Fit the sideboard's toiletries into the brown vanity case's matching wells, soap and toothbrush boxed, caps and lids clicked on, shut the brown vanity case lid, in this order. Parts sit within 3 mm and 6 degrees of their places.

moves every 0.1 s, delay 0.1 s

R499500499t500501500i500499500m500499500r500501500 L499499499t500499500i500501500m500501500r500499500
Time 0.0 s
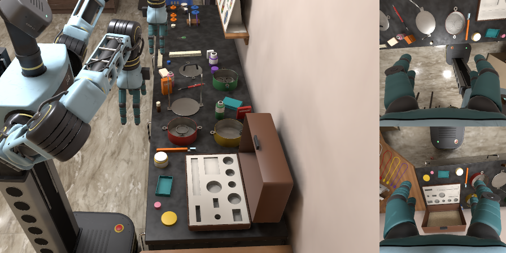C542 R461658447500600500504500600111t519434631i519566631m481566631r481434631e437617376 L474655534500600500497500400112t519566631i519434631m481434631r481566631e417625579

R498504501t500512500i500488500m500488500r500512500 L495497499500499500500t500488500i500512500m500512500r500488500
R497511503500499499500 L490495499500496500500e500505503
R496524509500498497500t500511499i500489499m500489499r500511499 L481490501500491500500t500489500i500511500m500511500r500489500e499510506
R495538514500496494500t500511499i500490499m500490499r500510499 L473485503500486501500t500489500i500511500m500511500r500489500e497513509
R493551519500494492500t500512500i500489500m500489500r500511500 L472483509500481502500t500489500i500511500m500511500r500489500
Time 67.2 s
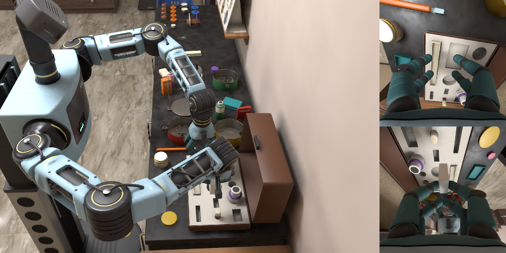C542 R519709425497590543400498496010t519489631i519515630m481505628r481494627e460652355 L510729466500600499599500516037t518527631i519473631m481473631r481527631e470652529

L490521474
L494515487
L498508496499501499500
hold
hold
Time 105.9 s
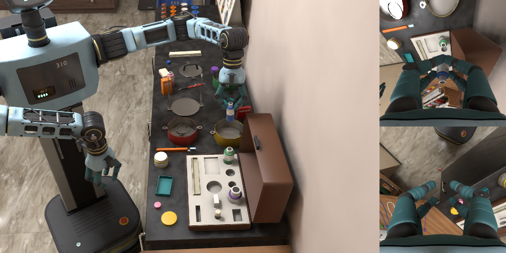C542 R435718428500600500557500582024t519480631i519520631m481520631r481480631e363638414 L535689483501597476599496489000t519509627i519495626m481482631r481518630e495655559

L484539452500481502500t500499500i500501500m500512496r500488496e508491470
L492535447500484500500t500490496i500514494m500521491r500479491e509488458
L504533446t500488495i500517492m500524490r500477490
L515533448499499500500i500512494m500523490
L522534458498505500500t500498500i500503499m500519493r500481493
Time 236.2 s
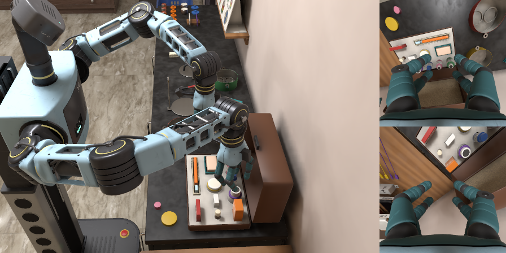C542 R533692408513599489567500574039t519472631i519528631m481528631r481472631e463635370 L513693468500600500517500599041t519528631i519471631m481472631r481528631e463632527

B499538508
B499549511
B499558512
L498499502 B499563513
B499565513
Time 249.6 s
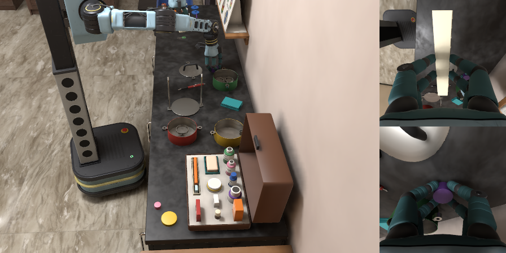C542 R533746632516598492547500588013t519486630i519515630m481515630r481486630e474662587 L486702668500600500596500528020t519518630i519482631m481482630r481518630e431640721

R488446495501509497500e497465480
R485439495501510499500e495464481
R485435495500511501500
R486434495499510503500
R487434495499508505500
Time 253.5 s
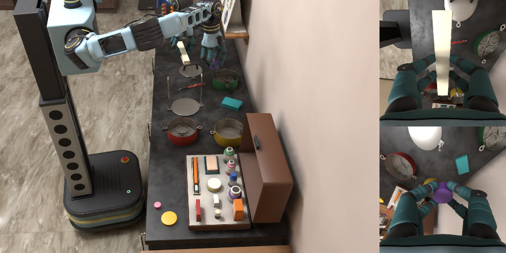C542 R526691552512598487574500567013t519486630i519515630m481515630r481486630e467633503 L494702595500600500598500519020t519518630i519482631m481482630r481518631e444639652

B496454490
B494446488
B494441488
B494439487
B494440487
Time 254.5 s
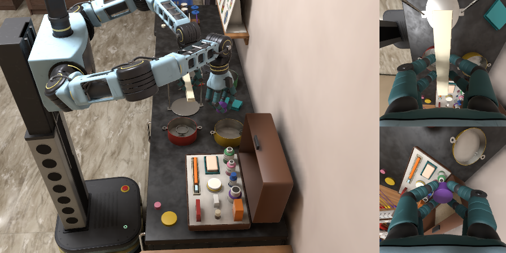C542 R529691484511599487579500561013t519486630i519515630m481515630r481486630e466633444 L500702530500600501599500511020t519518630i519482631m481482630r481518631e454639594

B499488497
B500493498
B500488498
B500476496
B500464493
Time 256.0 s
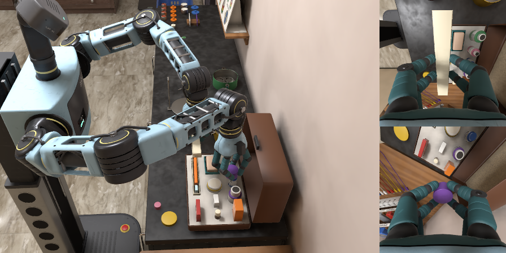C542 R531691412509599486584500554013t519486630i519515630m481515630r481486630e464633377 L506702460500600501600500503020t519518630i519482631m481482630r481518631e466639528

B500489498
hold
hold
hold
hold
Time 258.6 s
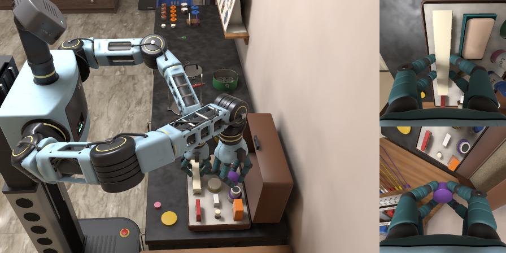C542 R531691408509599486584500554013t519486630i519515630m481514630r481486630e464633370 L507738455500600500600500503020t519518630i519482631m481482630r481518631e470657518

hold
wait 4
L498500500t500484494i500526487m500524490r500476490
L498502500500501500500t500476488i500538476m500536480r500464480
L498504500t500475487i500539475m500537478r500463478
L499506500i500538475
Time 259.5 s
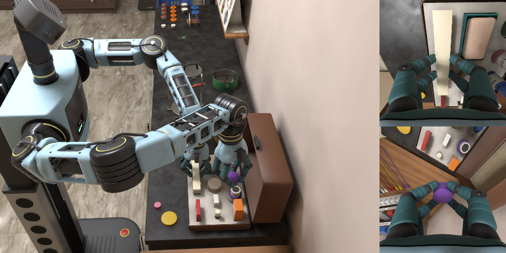C542 R531691408509599486584500554013t519486630i519515630m481514630r481486630e464633370 L506739455500600500600500502018t519517630i519483630m481483630r481518631e470657518

L499506500
L499506501
L499506501
L499507501
L499509501
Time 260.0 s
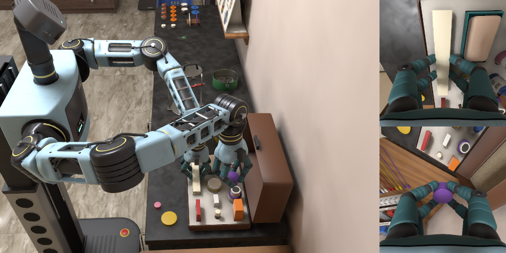C542 R530691408509599486584500554013t519486630i519515630m481514630r481486630e464633370 L507741455500600500600500502018t519517630i519482630m481483630r481518630e470658517

L499513501
L499515501
L499517501i500537477m500537477r500463477
hold
hold
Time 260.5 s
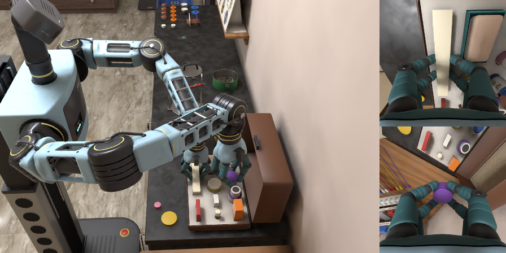C542 R530691408510599486584500554013t519486630i519515630m481514630r481486630e464633370 L506742455500600499600500502018t519517629i519483630m481483630r481518630e470659516

L499512501
L499508501
L499505501
L499503501
L499502501
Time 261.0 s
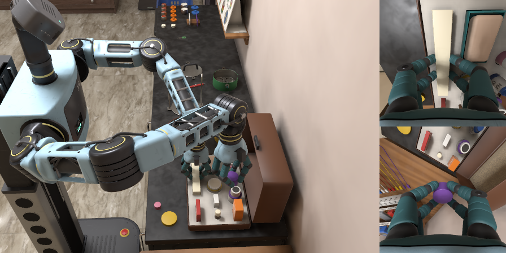C542 R530691408509599486584500554013t519486630i519515630m481514630r481486630e464634371 L507742455500600500600500502018t519517629i519483630m481483630r481518630e470659517

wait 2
L499500501t500481492i500530485m500529485r500470485
L499499501t500493498i500511496m500511496r500489496
Lt500501500i500499500m500499500r500501500
L499499501t500503500i500497500m500497500r500503500
Ri501483492m501485494r501515494 Lt500503500r500503500
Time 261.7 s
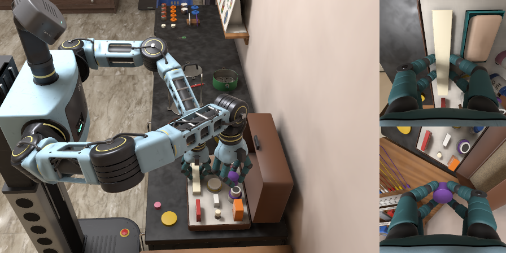C542 R531691408509599486584500554013t519486630i519515630m481514630r481486630e464633370 L507741455500600500600500502021t519518630i519481630m481482630r481519630e470659517

R498500502
R497505505
R496512510 L498499501i500499500m500498500r500501500
R494525519501500500500 L497495501t500501500i500498500m500497500r500502500
R494537528501500501500 L495490501t500502501i500497501
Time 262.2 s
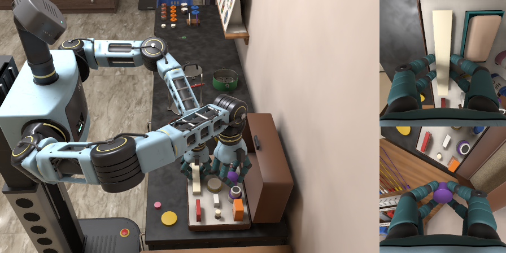C542 R530693409509599486584500554013t519486630i519515630m481514630r481486630e464634370 L507741455500600500600500502026t519521630i519479630m481479630r481522630e470659517

R495546534502500501500 L486481499497497500500t500502501
R499550537e518521526 L475474497494495500500m500499501
R507551536502500501500e518524532 L464469493490491499500t500501500i500499500r500501500
R514550533502499501500 L457468489487489499500m500499501
R522546526 L454468484484487498500m500499500e493478526
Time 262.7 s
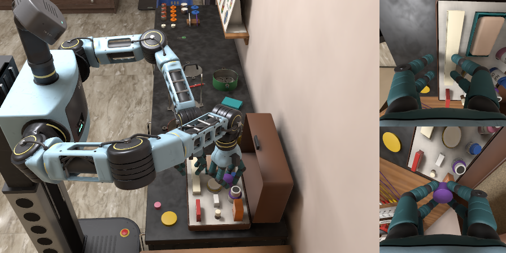C542 R530711422508599487584500554013t519486630i519515630m481514630r481486630e470641378 L500734454501600494600500507031t519523631i519476631m481476631r481524631e469653523

R525539519502500500500 L455469480483486498500e492478523
R520527511 L458470476484487498500
R513517505501500499500 L461471475486489498500t500501501
L469476477489492498500
R502503499 L478483483493494499500
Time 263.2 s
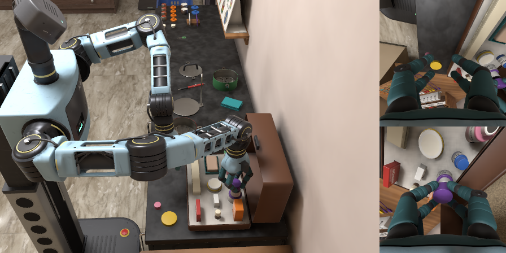C542 R538727430506599489584501554013t519486630i519515630m481514630r481486630e475653392 L483721445508596473597499525032t519524631i519476631m481476631r481524631e466643531

L488491490
hold
hold
hold
hold
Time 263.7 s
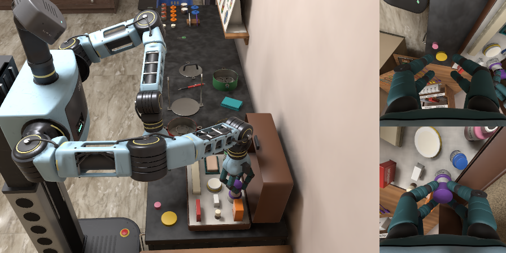C542 R539728430507599489584500554013t519486630i519515630m481514630r481486630e475654392 L477716440511594468595500531033t519525632i519476631m481476631r481524631e466641530

hold
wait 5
R499501499
R499502499
R499505499
R499506500
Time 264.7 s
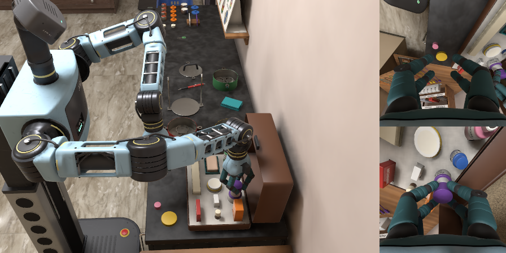C542 R539728430507599489584500554013t519486630i519515630m481514630r481486630e475654392 L477716440510594468595500530033t519525632i519476631m481476631r481524631e466641530

R499510500
R499513500
R498514500
R499511500
R498506500
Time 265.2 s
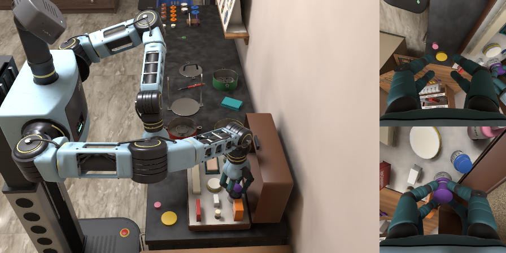C542 R539733430507599489584500554013t519486630i519515629m481514630r481486630e476656393 L477716440510594468595500530033t519525632i519476631m481476631r481524631e466641530

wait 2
Rt499510497i501483492m501485494r501515494
R499501500i501483492m501485494r501515494
Ri501483492m501485494r501515494
hold
Rt500508497i501487495m501488496r501512496
Rt500503499i500496498m500496499r500504499
Rt500499500i500501500m500501500r500499500
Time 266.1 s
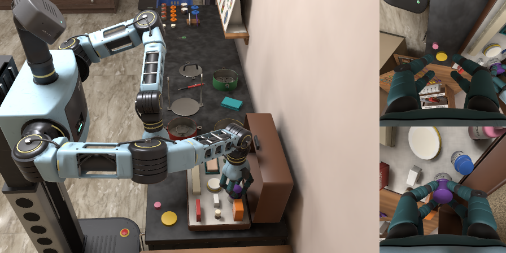C542 R539734430507599489584500554013t519485630i519515629m481514630r481486630e476657393 L477716440510594468595500530033t519525632i519476631m481476631r481524631e466641530

Rt500497500i500503500m500503500r500497500
Rt500495500i500504500m500505500r500495500
Rt500493500i500507500m500507500r500493500
Rt500494500i500508501m500507500r500493500
Ri500504501m500504500r500496500
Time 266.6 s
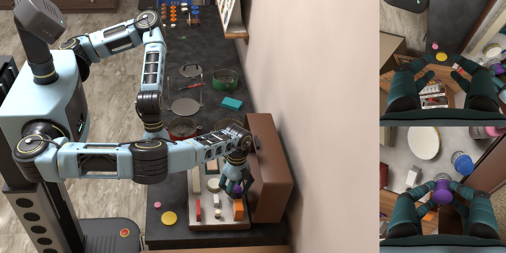C542 R540734430507599489584500554026t519479630i519521630m481521630r481479630e476657393 L477716440510594468595500530033t519525632i519476631m481476631r481524631e466641530

R498498500t500499501i500501501m500501501
R498493500r500500501
R499488500
R499484500
R499484500
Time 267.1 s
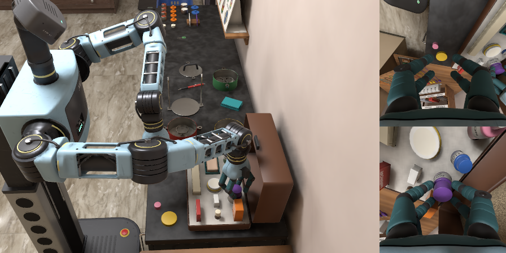C542 R539732430507599490584500554031t519477631i519524631m481523631r481477631e476657393 L477716440510594468595500530033t519525632i519476631m481476631r481524631e466641530

R498488500
hold
hold
hold
R498496500501498500500t500506500i500495500m500494500r500506500
R497491501501495501500
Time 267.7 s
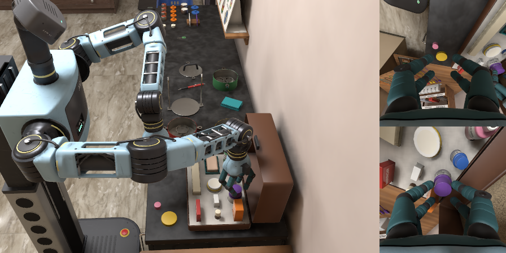C542 R539729430507599489584500554030t519477631i519523631m481523631r481477631e475655392 L477716440510594468595500530033t519525632i519476631m481476631r481524631e466641530

R496484502502490501500t500506500i500495500m500494500r500506500e499491497
R494479503503486502500t500506500i500495500m500494500r500506500
R493478503503483503500t500506500i500495500m500494500r500506500
R491482503504481504500t500506500i500495500m500494500r500506500
R492493503503480504500t500506500i500495500m500494500r500506500
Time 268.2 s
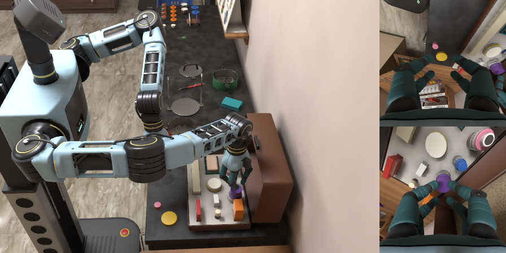C542 R538722431506600494573500568012t519487631i519516631m481514631r481486631e475651389 L477716440510594468595500530033t519525632i519476631m481476631r481524631e466641530

R492504503503480504500t500506500i500495500m500494500r500506500
R494515503503480504500t500506500i500495501m500494500r500506500
R496520502503482503500i500495500m500495499r500506499
R497519501502486502500i500495500m500496500
R498515500501491501500t500502499i500498499m500497499r500503499
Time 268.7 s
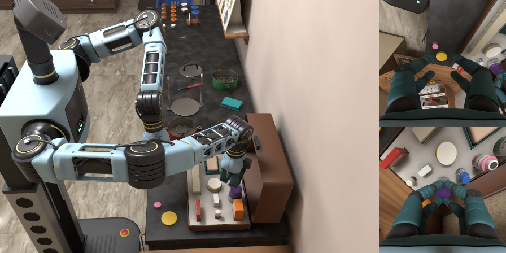C542 R535725432501600500551500586000t519495632i519509632m481507632r481493632e475653387 L477716440510594468595500530033t519525632i519476631m481476631r481524631e466641530

R498512500501495501500t500506498i500493497m500492497r500508497
R499510500t500505498
R499510500t500504498i500495498m500494497r500506497
R499514500t500503499r500506498
R499517500r500506498
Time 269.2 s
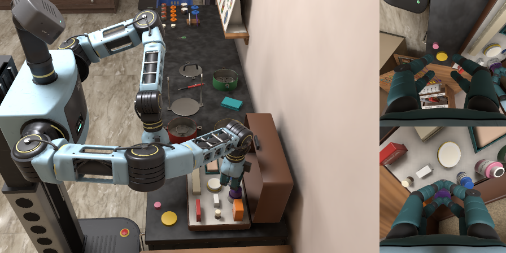C542 R535729432501600501545499589000t519496631i519508631m481506631r481494631e475656388 L477716440511594468595500530033t519525632i519476631m481476631r481524631e466641530

R499518500t500503498i500494498m500493498e502507507
R499519500m500493498r500506498
R499518500i500495497m500494498
R499515499i500495498
R499511499500500503500t500503499r500506499
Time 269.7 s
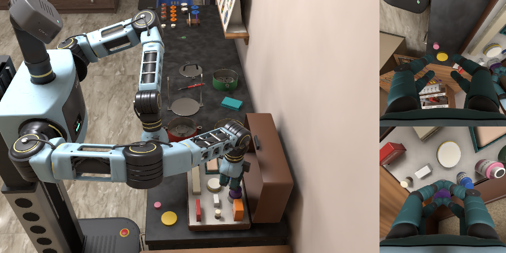C542 R535729432502600500546499589000t519496631i519508631m481506630r481493630e475656389 L476716440511594468595499530033t519525632i519476631m481476631r481524631e466641530

R499507499
R499504499i500496498
hold
hold
Rt500502498
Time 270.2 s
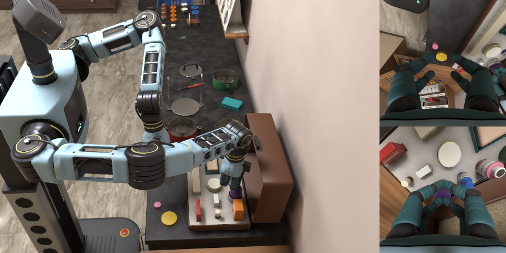C542 R535729432501600500545500589000t519496631i519508631m481506630r481494630e475656388 L477716440510594468595500530033t519525632i519476631m481476631r481524631e466641530

Rm500495498
Rt500502499r500505498
R499504500t500502499r500504498 L500500501t500502499i500497500m500498500r500502500
R499501500t500494501i500504500m500504500r500496500 L501500507
R498498500t500478502i500519502m500520502r500480502 L502500515i500498500
R496494499t500474501i500528501m500530501r500470501 L505500528499500500500
R490490499t500475500i500525500m500530501r500470501 L505500536
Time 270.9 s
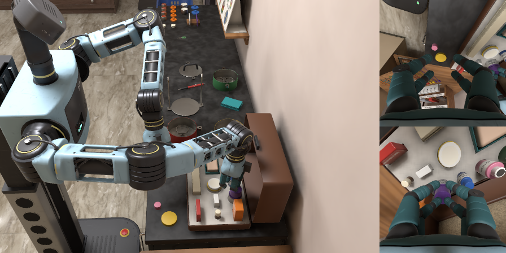C542 R535729432500600500545500589019t519482632i519517632m481514631r481486631e475656388 L478716443510594468595500530037t519527631i519474631m481474631r481526631e465641532

R478486497500498500500t500486499i500515499m500520499r500479499 L505500535
R465483495500497500500m500508499r500492499 L503500527
R452486489500495500500m500501499r500498499e486479461 L501500515
R444492485500494501500m500499500r500501500
R439501481500492501500i500499500m500498500r500502500 L499500501
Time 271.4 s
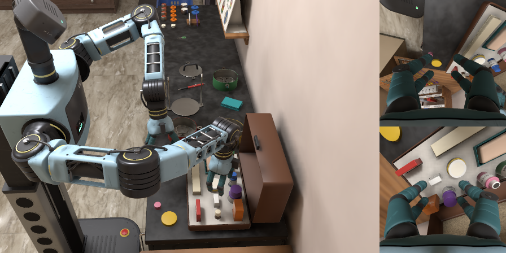C542 R524723430501600500542500591057t519463631i519537631m481538631r481462631e472650378 L480716455510594467595500530037t519527631i519474631m481474631r481526631e461642545

R439508480500491501500m500499500
R440515478500490501500e478499461
R442520478500491501500e478502465
R445527478500491502500e480506470
R450532480500492502500
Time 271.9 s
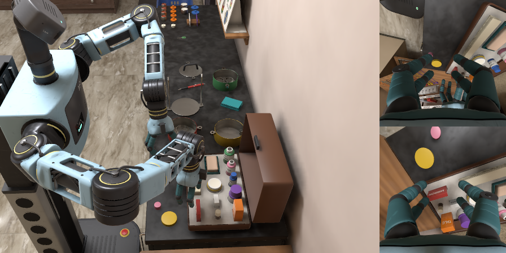C542 R499728421501600500529499596057t519463631i519536631m481537631r481463631e463647360 L480716455510594467595500530037t519527631i519474631m481474631r481526631e461642545

R459536483500494501500
R469535487500495501500
R481528492e496519492
R490519497e499517496
hold
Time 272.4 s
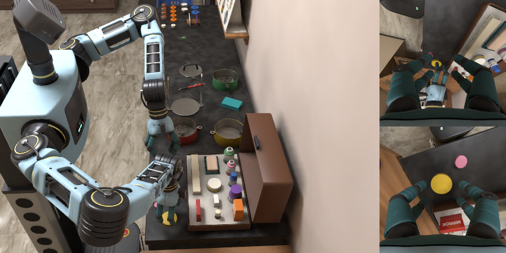C542 R485742415500600501522499598057t519463631i519536631m481537631r481463631e457653352 L480716455510594467595500530037t519527631i519474631m481474631r481526631e461642545

R498504500
hold
hold
hold
R499504500
R500508500 L499500501
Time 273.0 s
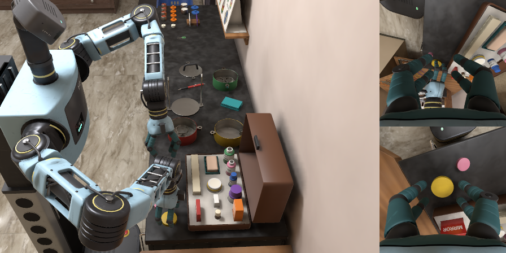C542 R484744415499600500522500598057t519463631i519536631m481537631r481463631e457655351 L480716455510594467595500530037t519527631i519474631m481474631r481526631e461642545

R499514499499500499500
R499516500
R499514500
R500509500
R499505500
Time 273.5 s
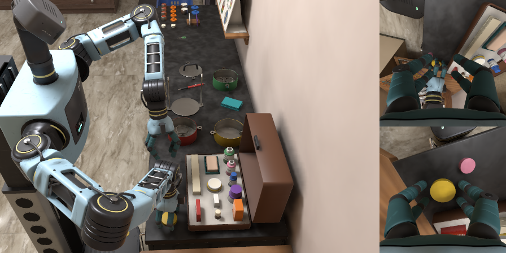C542 R485749414500600500521500598057t519463631i519536631m481537631r481463631e459658353 L480716455510594467595500530037t519527631i519474631m481474631r481526631e461642545

hold
Rt500501500
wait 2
Rt500512500i500488500m500488500r500512500
R499501500
Rt500512500i500488500m500488500r500512500
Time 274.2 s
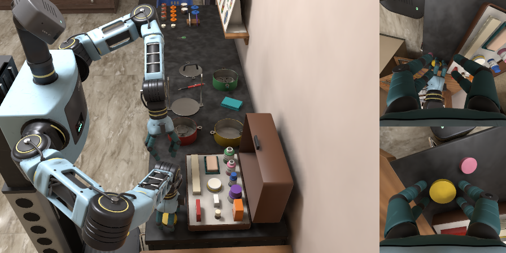C542 R485750414500600500522500598055t519464631i519535631m481535631r481465631e459658353 L480716455510594467595500530037t519527631i519474631m481474631r481526631e461642545

R499501500t500503499i500495499m500496499r500504499
Rt500506498i500490498m500491498r500509498
Rt500510497i500484496m500484496r500515496
Rt500510497i500483495m500483495r500516495
Ri500484496
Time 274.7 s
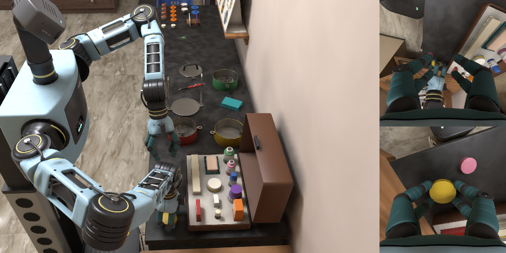C542 R485750414500600500522500598036t519474630i519527631m481526631r481475631e459658353 L480716455510594467595500530037t519527631i519474631m481474631r481526631e461642545

Ri500485496
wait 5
R499498500
R499493500
R501482502500499500500
R503468506500497500500
R510458513500496500500
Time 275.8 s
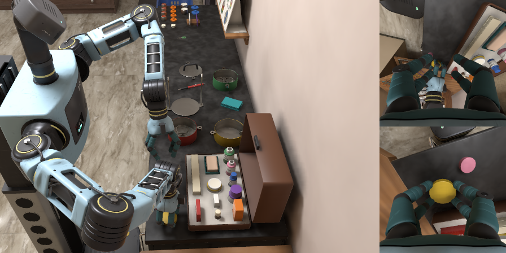C542 R485748414500600500521500598035t519475630i519526631m481525631r481475631e458657352 L480716455510594467595500530037t519527631i519474631m481474631r481526631e461642545

R517454522500494500500e510479515
R526458530500493500500
R533466537500491500500
R540477540500490500500
R544487541500490500500
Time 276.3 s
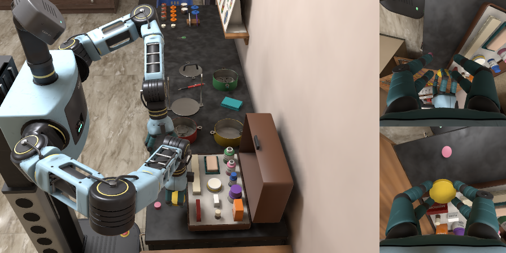C542 R493731423500600500513500599035t519475630i519526631m481525631r481475631e462650358 L480716455510594467595500530037t519527631i519474631m481474631r481526631e461642545

R548497539500491499500
R550505535500491499500
R549513528500493499500e519517548
R544519520500494499500e514517543
R534519513501496498500e509518531
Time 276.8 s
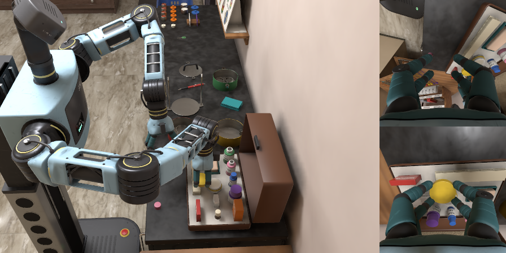C542 R513730439499600499499501600035t519475630i519526631m481525631r481475630e473653378 L480716455510594467595500530037t519527631i519474631m481474631r481526631e461642545

R521515506e506515520
R510510502e502509509
hold
R501503499500500499500
hold
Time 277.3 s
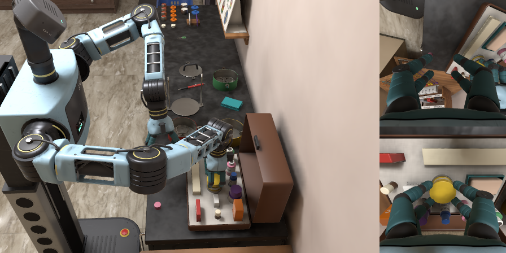C542 R523735443500600500495500600035t519475630i519526631m481525631r481475630e475658387 L480716455510594467595500530037t519527631i519474631m481474631r481526631e461642545

hold
hold
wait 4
R499501499
R499502499
R498505499
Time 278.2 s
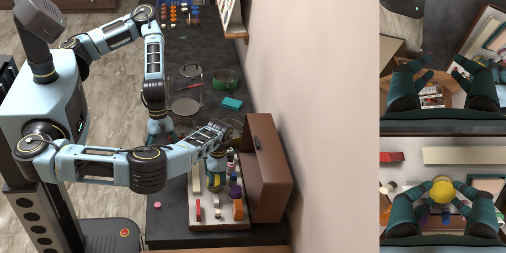C542 R523736443500600500495500600035t519475630i519526631m481525631r481475630e475658387 L480716455510594467595500530037t519527631i519474631m481474631r481526631e461642545

R498506500501500501500
R498507500t499508499i501485496m501484495r501515496
R499507500
hold
hold
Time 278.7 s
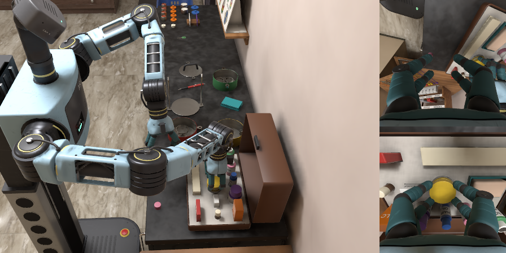C542 R523739443499600501495499600035t519474631i519526631m481525631r481475631e475660387 L480716455510594467595500530037t519527631i519474631m481474631r481526631e461642545

hold
Rt500506498i501489497m501488497r501511497
Rt500502499i500496499m500496499r500504499
Rt500499500i500501500m500501500r500499500
Rt500497500i500503500m500503500r500497500
Rt500495500i500505500m500505500r500495500
Rt500494500i500505500m500506500r500494500
R499500500t500496500
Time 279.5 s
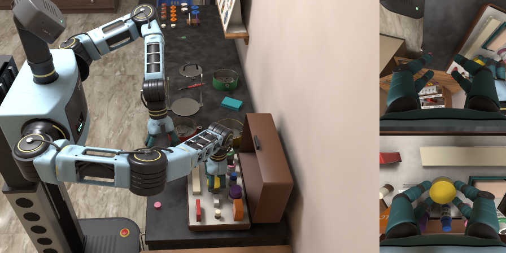C542 R523739443499600501495499600042t519471631i519529631m481528631r481472631e475660387 L480716455510594467595500530037t519527631i519474631m481474631r481526631e461642545

Rt500499500
R499499500
R499496500
R499492500
R499490500
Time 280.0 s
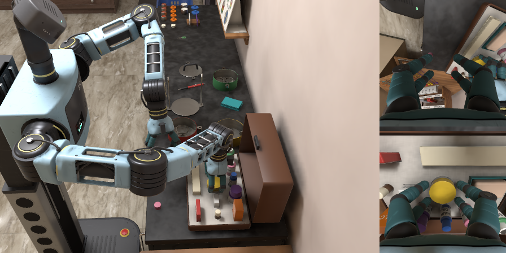C542 R523739443499600501495499600048t519468631i519532631m481532631r481468631e475660387 L480716455510594467595500530037t519527631i519474631m481474631r481526631e461642545

R499490500
R499493500
hold
hold
hold
